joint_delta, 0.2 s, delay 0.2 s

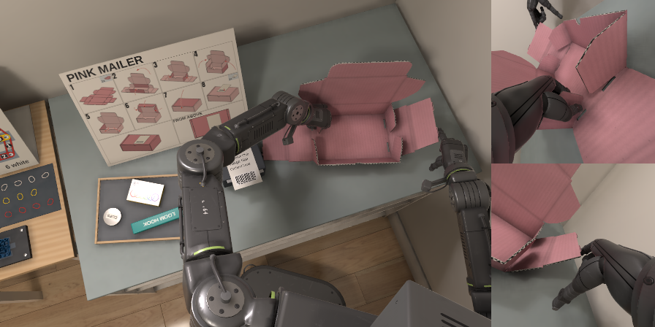R joints 13 28 -20 100 14 -46 22, 581 -215 880, 36 7 -93, 92 10 37, 63, tips 13 -10 103, 10 94 102, 5 37 62, -8 34 56, -18 33 50. L joints 61 29 -87 63 99 -35 -62, 598 102 817, 23 3 -97, -23 97 -2, 0, tips 18 -38 103, 18 -47 106, 4 -43 104, -10 -39 101, -22 -39 91. Torso joints 772. Base. Camera 110 186 1888, 29 7 -95, 26 -97 0

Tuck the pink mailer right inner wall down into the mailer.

R370365561561293654563496t501500500i504492503m500500500l500500500 L487483502463508498474501t501469479i498524488m500508496r500502499l499499501 T499 B500500500
